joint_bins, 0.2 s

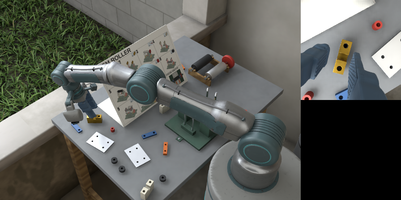R joints -24 74 36 -8 86 -24, 685 259 64, -19 -23 -95, -77 64 0, 36. Torso joints 191. Base. Camera -291 669 1189, 56 -42 -72, -62 -78 -3

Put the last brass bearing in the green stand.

128 133 126 128 125 128 101 128 128 128 128
